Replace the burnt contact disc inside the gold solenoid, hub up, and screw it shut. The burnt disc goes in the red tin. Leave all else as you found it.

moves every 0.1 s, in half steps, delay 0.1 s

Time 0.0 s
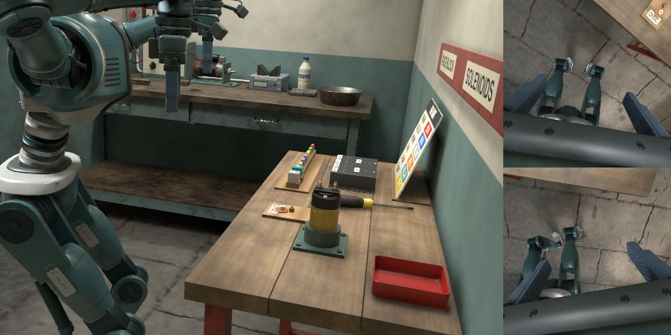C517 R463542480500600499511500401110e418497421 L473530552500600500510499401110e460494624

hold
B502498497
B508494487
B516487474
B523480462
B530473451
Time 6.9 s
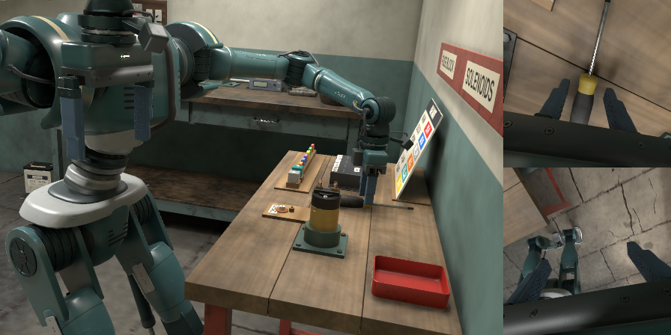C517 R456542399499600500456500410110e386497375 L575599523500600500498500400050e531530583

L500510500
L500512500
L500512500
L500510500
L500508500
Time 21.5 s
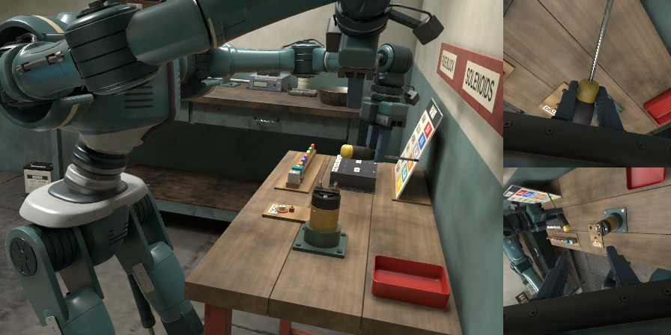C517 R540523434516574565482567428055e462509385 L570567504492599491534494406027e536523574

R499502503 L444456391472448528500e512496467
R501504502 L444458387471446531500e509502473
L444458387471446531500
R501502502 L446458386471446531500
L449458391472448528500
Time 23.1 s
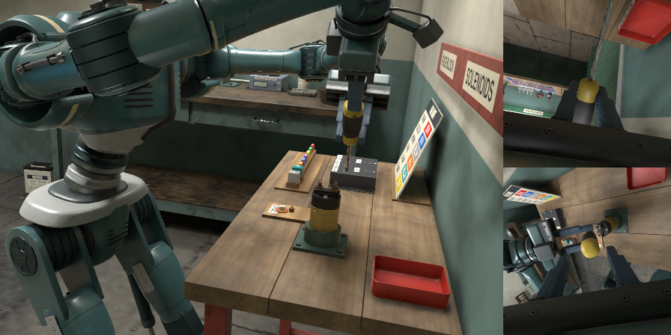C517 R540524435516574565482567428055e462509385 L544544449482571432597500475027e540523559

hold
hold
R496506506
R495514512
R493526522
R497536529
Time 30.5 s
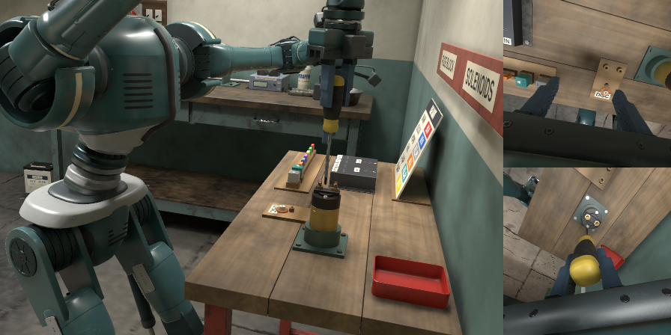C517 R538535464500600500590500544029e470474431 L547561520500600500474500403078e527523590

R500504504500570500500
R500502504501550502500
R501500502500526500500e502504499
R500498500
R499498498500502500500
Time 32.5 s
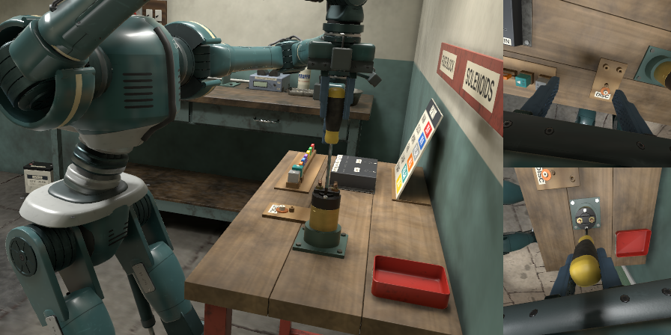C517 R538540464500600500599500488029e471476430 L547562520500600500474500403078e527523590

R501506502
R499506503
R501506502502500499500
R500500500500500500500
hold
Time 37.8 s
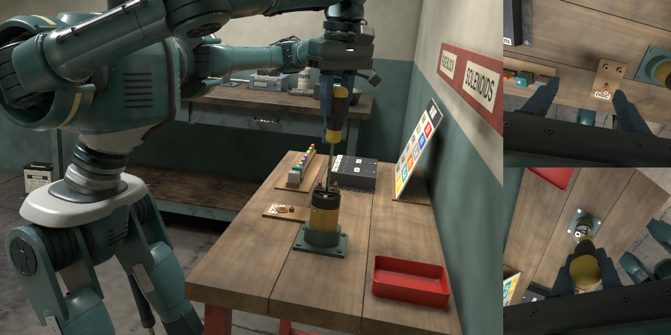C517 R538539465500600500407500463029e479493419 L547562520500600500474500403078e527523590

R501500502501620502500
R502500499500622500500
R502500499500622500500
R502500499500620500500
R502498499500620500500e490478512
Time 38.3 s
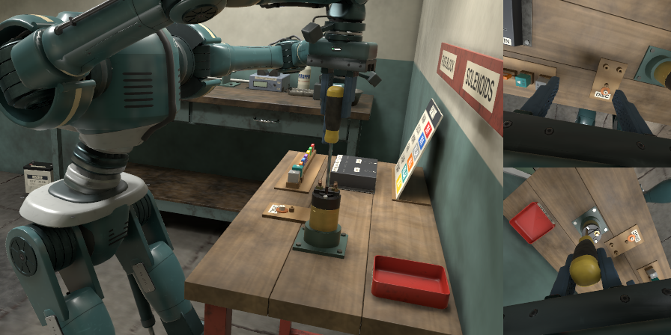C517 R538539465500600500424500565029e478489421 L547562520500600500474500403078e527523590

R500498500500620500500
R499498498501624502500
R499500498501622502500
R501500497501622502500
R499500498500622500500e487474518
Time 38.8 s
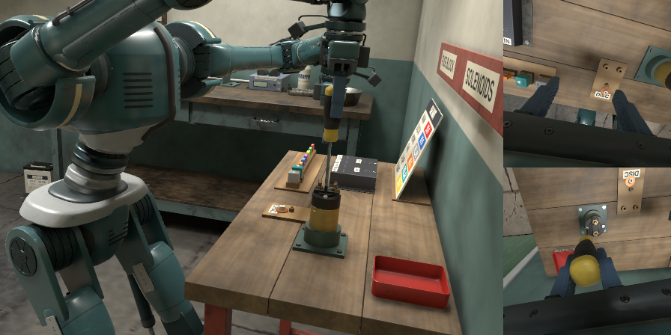C517 R539539465499600500523500597029e476484424 L547562520500600500474500403078e527523590

R498500501500622500500
R498498501500618500500
R497498499501608502500
R499500498501592502500
R498500501500570500500
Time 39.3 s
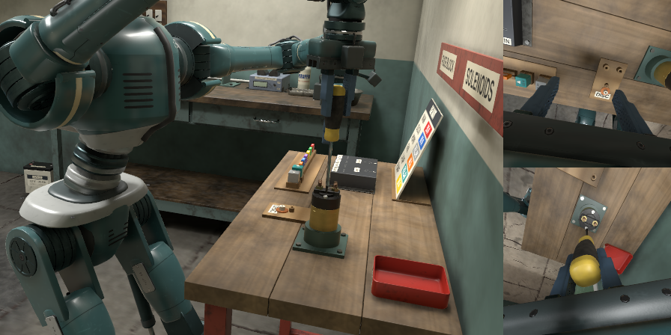C517 R538539465500600500596500528029e473478428 L547562520500600500474500403078e527523590

R500500500500550500500
R500498500500528500500
hold
hold
hold
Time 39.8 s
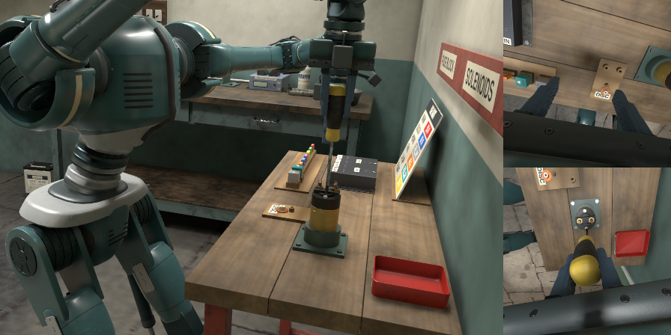C517 R538539465500600500599500489029e472476430 L547562520500600500474500403078e527523590

R497502499
R497506499
R499510498
R500514500500494500500
R500510500500458500500
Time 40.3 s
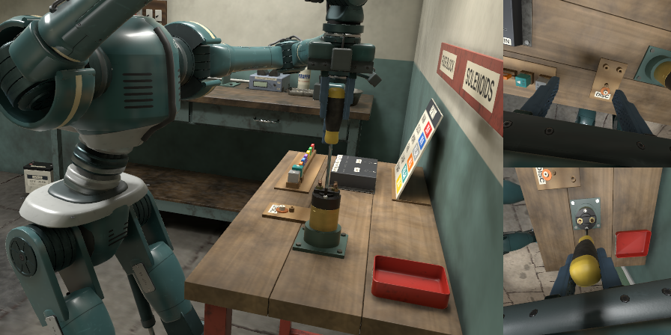C517 R538541464500600500599500489029e472476430 L547562520500600500474500403078e527523590

R502504499500418500500
R502504499500394500500e510518484
R503504501500390500500
R501504502499390498500
R501504502500390500500
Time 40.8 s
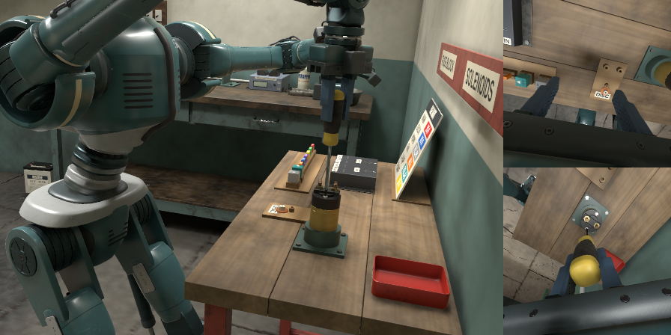C517 R538541465500600500578500562029e474480426 L547562520500600500474500403078e527523590

R500504500500390500500
R500504500500390500500
R500504500500390500500
R500504500498390501500
R498504501497388499500e508516494
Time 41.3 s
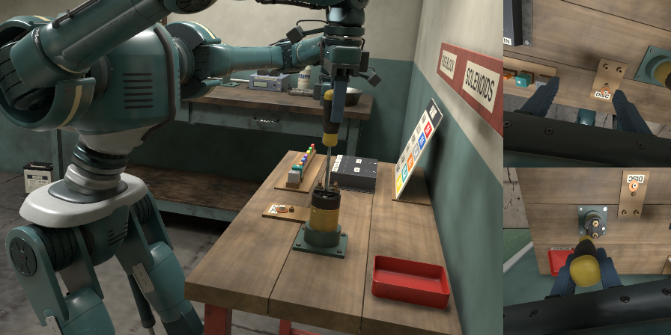C517 R538541465500600501492499600029e476486422 L547562520500600500474500403078e527523590

R498504501499390498500
R498504501500390500500
R500504500498390501500
R498504501497390499500
R497504499499390498500e507514492
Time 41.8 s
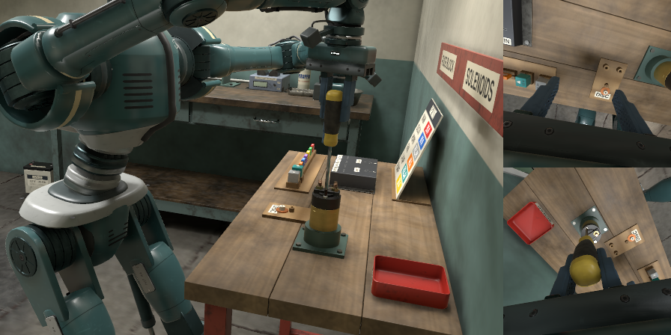C517 R538541466500600500413499549029e478490420 L547562520500600500474500403078e527523590

R499504498500390500500
R499504498500388500500
R499504498499390498500
R497504499499390498500
R499504498500390500500
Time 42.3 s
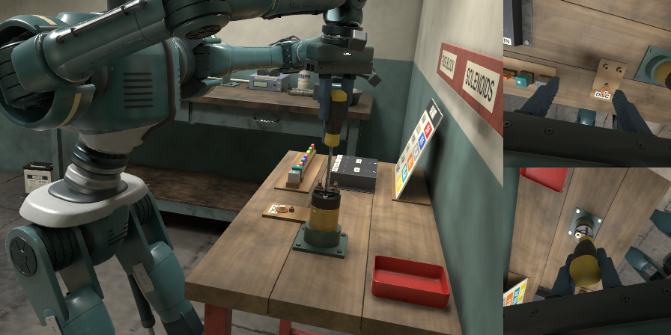C517 R538541466500600500411500455029e480494418 L547562520500600500474500403078e527523590

R499504498500388500500e503512496
R499504498500388500500
R500504500499396498500
R500504500500434500500
hold
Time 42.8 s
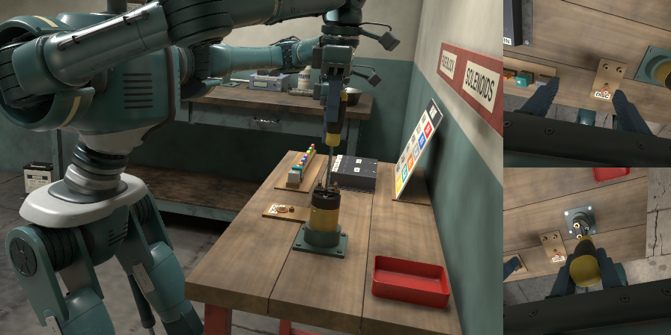C517 R537541465500600500483500401029e481497417 L547561520500600500474500403078e527523590

R500506500500494500500
hold
hold
R500498500
R500492500
R500490500
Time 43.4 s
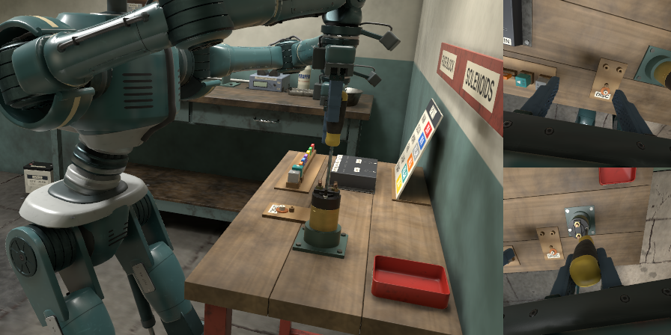C517 R537541465500600500489500401029e481498417 L547562520500600500474500403078e527523590

R501490502500506500500
R501492502500536500500
R501494502501570502500
R500498500501596502500
R501500502500612500500
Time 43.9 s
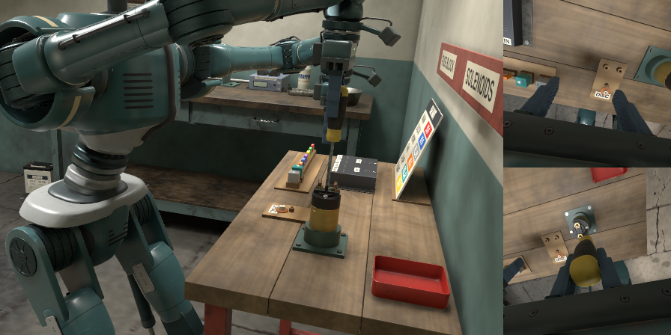C517 R538539465500600500464500407029e480496418 L547562520500600500474500403078e527523590

R501498502500620500500e494478505
R501498502501620502500
R502498499501622502500
R502500499500620500500
R502500499500622500500
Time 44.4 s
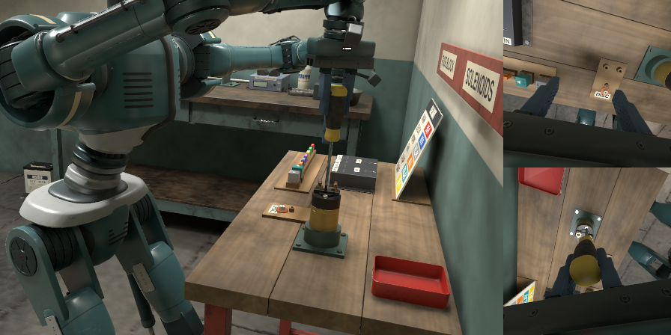C517 R538539466499600500401500484029e479492419 L547562520500600500474500403078e527523590

R503500501500620500500e492478511
R502498499501622502500
R502498499501622502500
R501500497500622500500
R501500497500620500500
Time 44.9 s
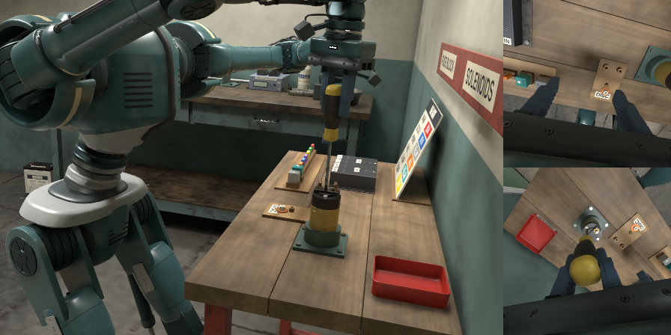C517 R538539465500600501440499580029e477487421 L547562520500600500474500403078e527523590

R499500498501622502500e489476513
R501500497501622502500
R501498497500620500500
R499498498500622500500
R497500499501622502500
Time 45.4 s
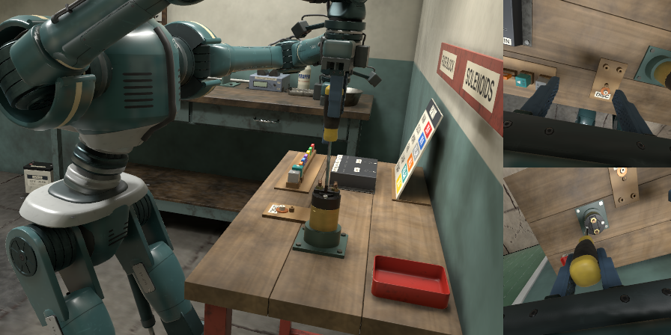C517 R538539465500600500543500590029e475482424 L547562520500600500474500403078e527523590

R498500501501620502500
R497500499501608502500
R497500499501592502500e488480520
R497498499500572500500
R500498500500550500500
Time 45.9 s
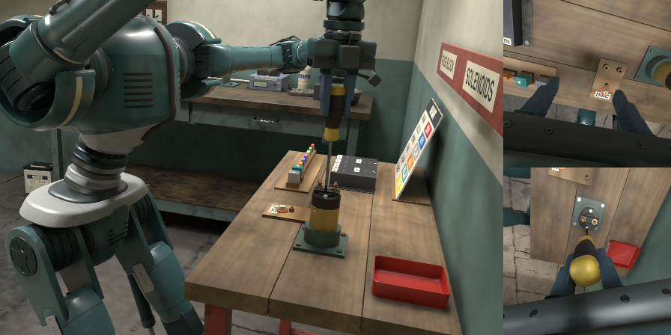C517 R538539464500600501599500513029e472477428 L547562520500600500474500403078e527523590

R500500500500526500500
R500500500500510500500
R500500500
hold
hold
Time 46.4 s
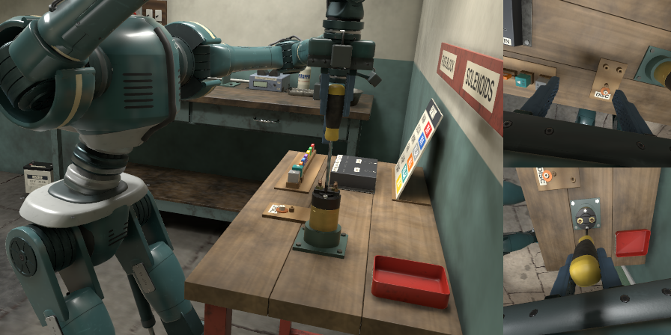C517 R538539464500600500599500488029e471475430 L547562520500600500474500403078e527523590

R500502500
R500504500
R499510498
R501514497500494500500
R502512499500456500500
R503504501500416500500
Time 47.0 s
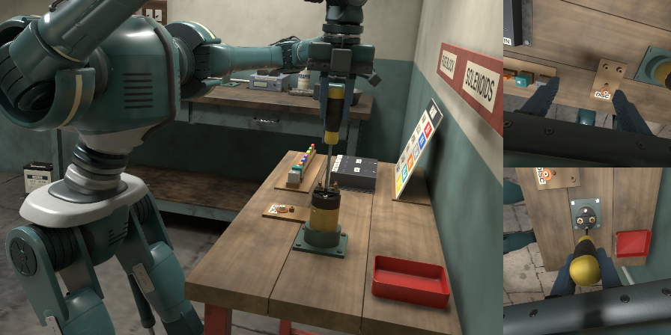C517 R538541464500600500600500490029e471476430 L547562520500600500474500403078e527523590

R503502501500396500500
R502502499499390498500
R500504500499390498500
R500504500499390498500
R501504502498390501500
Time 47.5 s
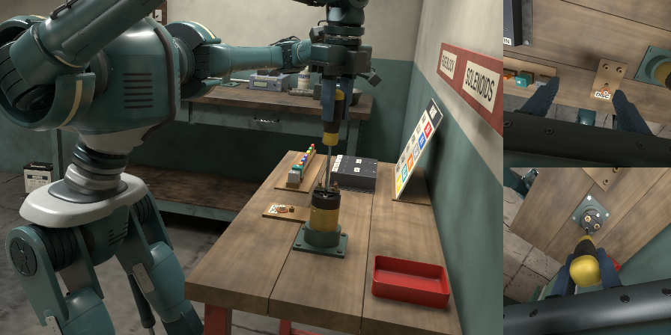C517 R538541465500600501572499569029e474481425 L547562520500600500474500403078e527523590

R501504502498390501500
R500504500498390501500e507516492
R500504500500392500500
R500504500499392498500
R498504501497390499500
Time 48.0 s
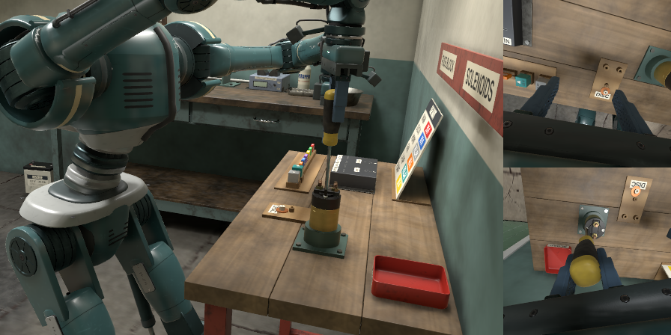C517 R539541465500600501482499598029e477486422 L547561520500600500474500403078e527523590

R498504501497390499500
R499504498497390499500
R499504498499388498500
R499506498499390498500
R499506498497390499500e504512495
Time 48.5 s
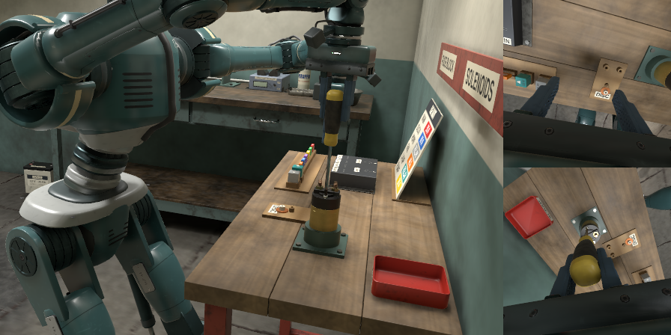C517 R538541466500600501408500540029e479491419 L547562520500600500474500403078e527523590

R499506498497392499500
R499506498497390499500
R499506498499390498500
R499506498499390498500
R499506498499390498500
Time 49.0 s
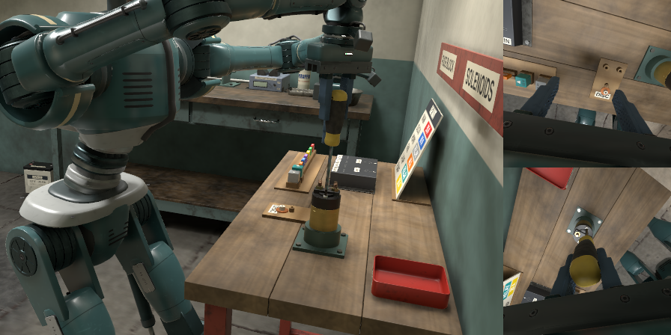C517 R538541466500600501416500446029e480495418 L547562520500600500474500403078e527523590

R501506497499392498500
R501506497500398500500
R501506497500434500500
R500506500
hold
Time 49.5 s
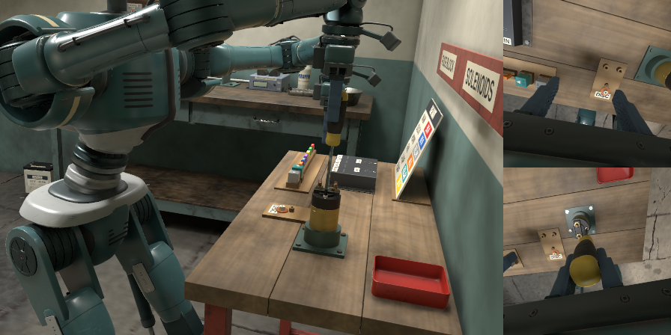C517 R537541465500600501486501401029e481498417 L547562520500600500474500403078e527523590

hold
R500500500
R500494500
R500490500
R501488502498506501500
R499492503500534500500e496484506
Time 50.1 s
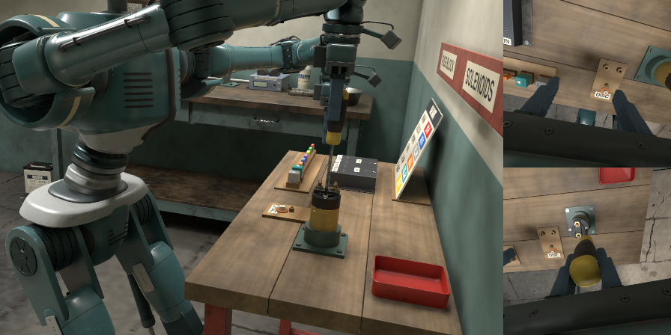C517 R537540465500600501488501401029e481498417 L547562520500600500474500403078e527523590

R501496502500568500500
R500496500500598500500
R501498502500612500500
R501500502500620500500
R503500501501620502500
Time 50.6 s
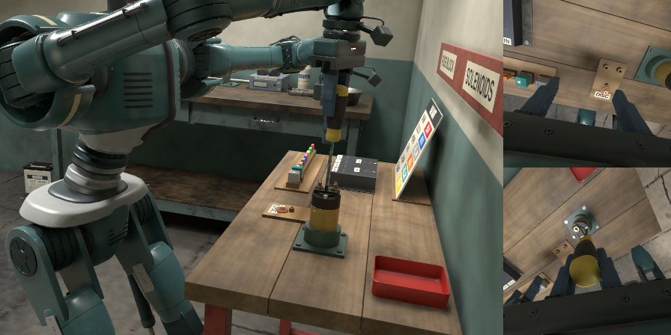C517 R538539465500600500431500428029e480494418 L547561520500600500474500403078e527523590

R503500501501622502500
R503498501500620500500e491478509
R502498499500620500500
R502498499500620500500
R502500499501622502500
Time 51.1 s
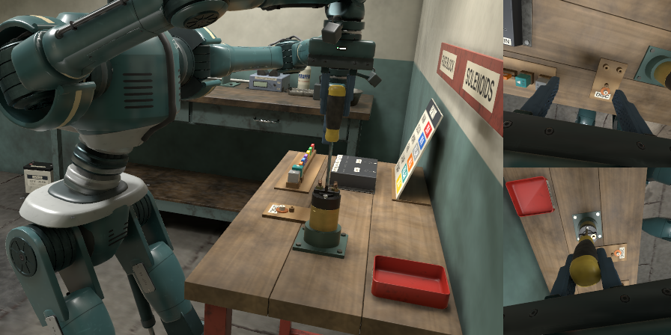C517 R538539466500600500404500527029e478490420 L547562520500600500474500403078e527523590

R502500499500622500500
R501500497500622500500e491478509
R499500498501622502500
R501498497501620502500
R501500497500620500500
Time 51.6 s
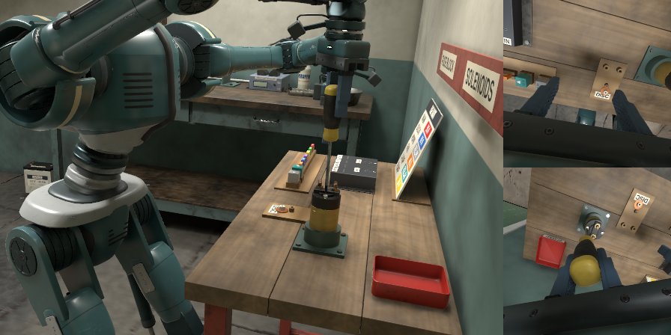C517 R538539465500600500480500598029e476485422 L547561520500600500474500403078e527523590

R499500498500620500500e487474514
R497500499501620502500
R499498498501622502500
R499498498501620502500
R499498498500610500500
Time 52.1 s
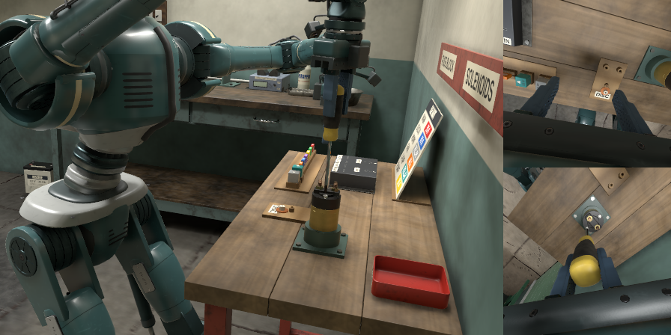C517 R538539464500600500577500564029e474480426 L547562520500600500474500403078e527523590

R497500499500592500500
R498500501500572500500
R498500501501552502500
R500500500500528500500
R500500500500510500500
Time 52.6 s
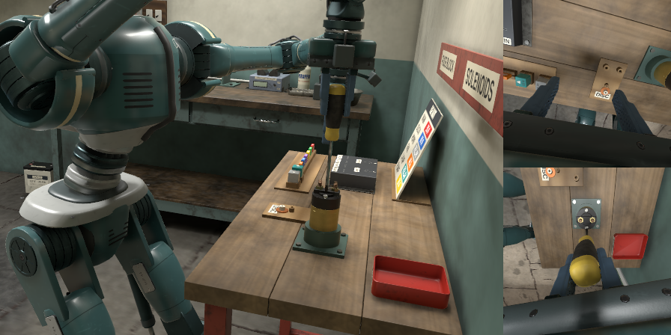C517 R538539464500600500600500493029e472476429 L547562520500600500474500403078e527523590

hold
hold
R500502500
R499504498
R499510498
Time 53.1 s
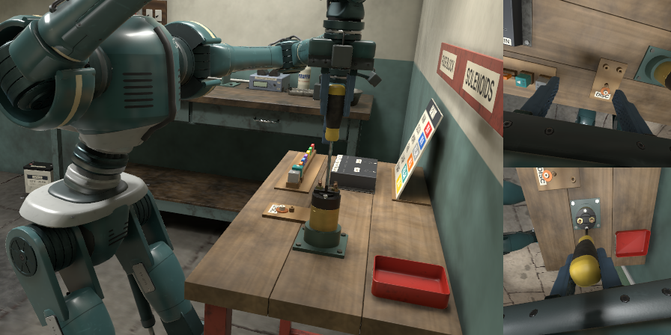C517 R538539464500600500599500489029e472476429 L547562520500600500474500403078e527523590

R500514500500494500500
R502512499500456500500e504508495
R502504499500416500500
R503504501500394500500
R503504501499392498500
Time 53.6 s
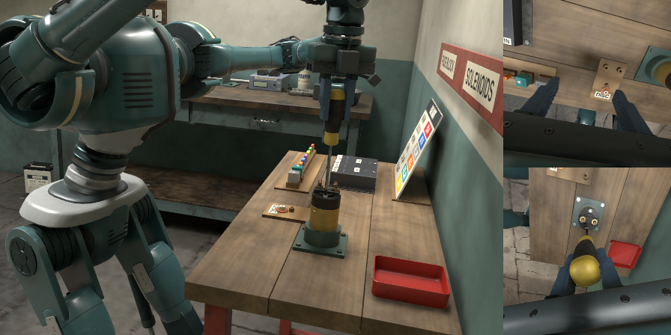C517 R538541464500600500596500527029e473478428 L547562520500600500474500403078e527523590

R501504502499390498500
R500504500500388500500
R500504500500388500500
R500504500500388500500
R500504500498390501500e507518492
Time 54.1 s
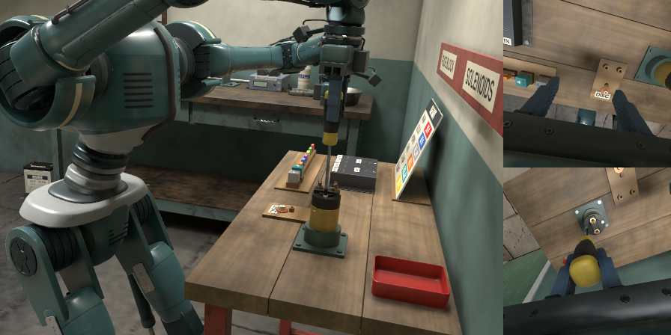C517 R538541465500600501530499595029e475483423 L547562520500600500474500403078e527523590

R500504500498392501500
R498504501497390499500
R498504501499390498500
R497504499500388500500
R499506498498388501500
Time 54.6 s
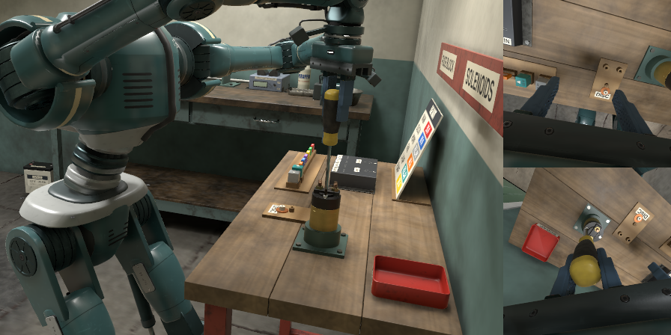C517 R538541465500600501439500579029e477488421 L547561520500600500474500403078e527523590

R498506501497388499500
R497506499497390499500e504512495
R499506498498390501500
R499506498498388501500
R499506498500388500500
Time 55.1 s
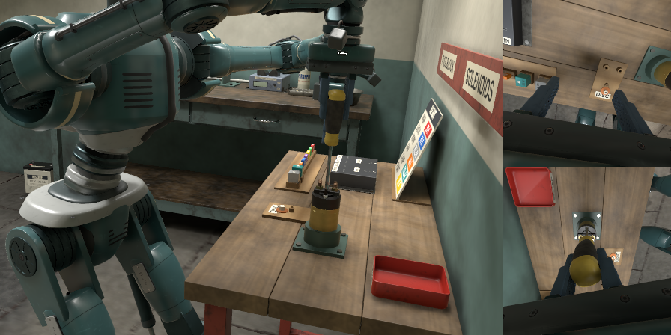C517 R538541466500600501400500493029e479492419 L547561520500600500474500403078e527523590

R498506496499388498500
R498506496499390498500
R499506498499390498500
R501506497500388500500
R501506497500396500500e504510498
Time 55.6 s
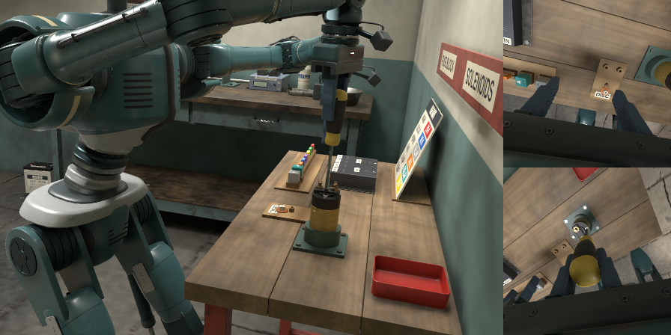C517 R537541465500600501451501413029e480497417 L547561520500600500474500403078e527523590

R499506498500434500500
R500506500
R500506500498494501500
hold
hold
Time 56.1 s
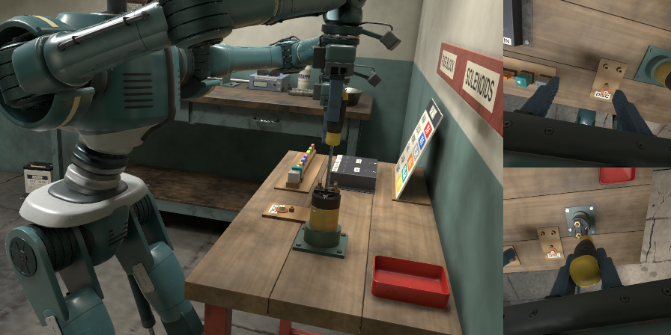C517 R537540465500600500488500401029e481498417 L547561520500600500474500403078e527523590

R500500500
R500494500
R500490500
R500490500500506500500
R500492500500534500500
R500494500500568500500
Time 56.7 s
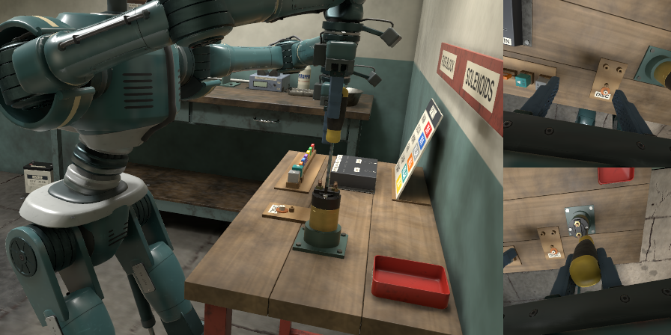C517 R537539465500600500485500401029e481497418 L547561520500600500474500403078e527523590

R501496502500598500500
R501500502500614500500
R501500502500620500500
R503500501501620502500
R503500501501622502500e492480506
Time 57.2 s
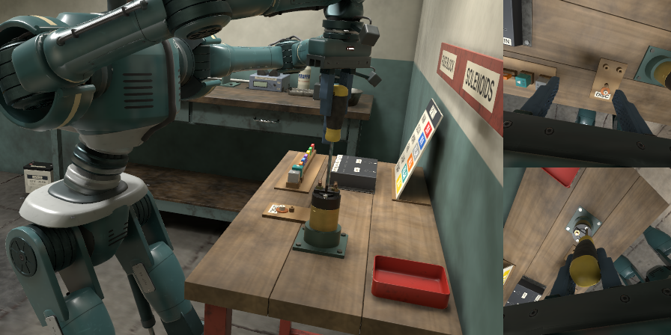C517 R538539466500600500412500453029e480494419 L547562520500600500474500403078e527523590

R503500501500622500500
R502498499500620500500
R502500499500622500500
R502498499500622500500
R502500499500622500500e489478510
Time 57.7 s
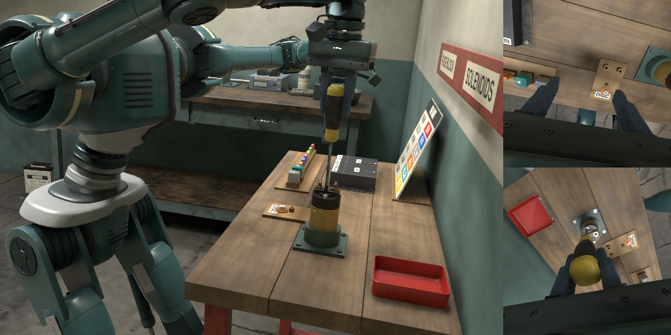C517 R538539465500600500417500556029e478490420 L547562520500600500474500403078e527523590

R501498497500622500500
R501500497501622502500
R499498498503624501500
R499500498500622500500
R499500498500622500500e489476514
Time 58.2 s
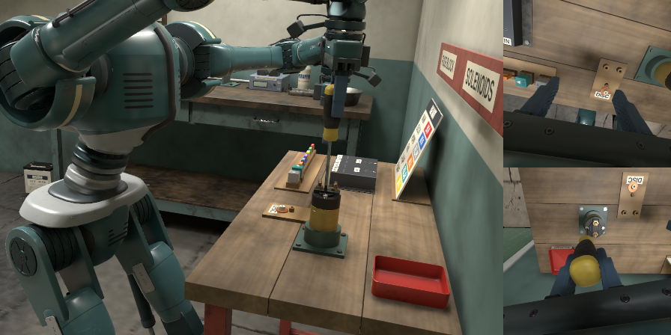C517 R538539465500600501512499599029e476485423 L547562520500600500474500403078e527523590

R499500498501620502500
R499498498501620502500
R499498498501618502500
R497498499500610500500e488476520
R497500499500592500500
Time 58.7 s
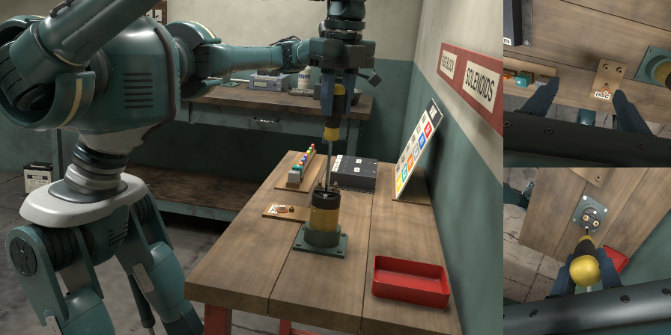C517 R538539464500600500593500536029e473479426 L547562520500600500474500403078e527523590

R498500501500570500500
R500500500501552502500
R500500500501528502500
R500500500500510500500
hold
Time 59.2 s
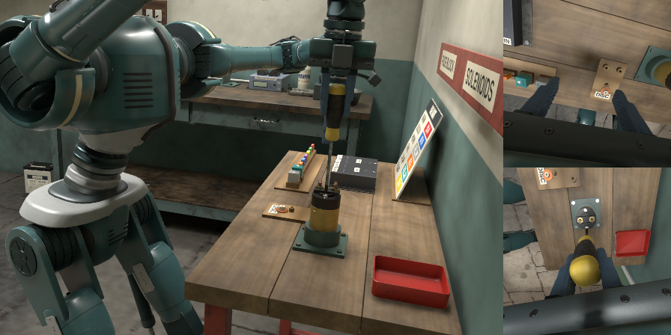C517 R538539464499600500599501489029e472476430 L547562520500600500474500403078e527523590

hold
R500500500
R500504500
R500510500
R500514500500494500500
R500510500500456500500
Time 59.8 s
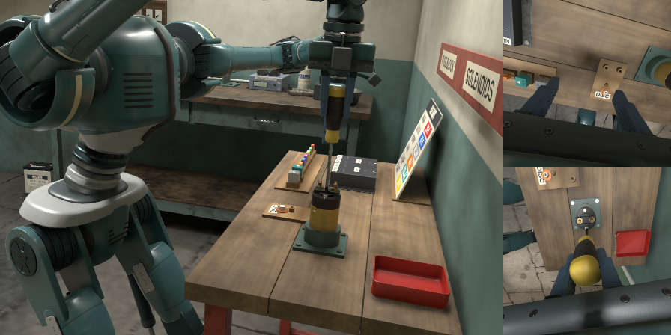C517 R538540464500600500599500489029e472476429 L547562520500600500474500403078e527523590

R502504499500416500500
R502504499500396500500
R502504499500390500500
R500504500499390498500e508516485
R500504500499390498500
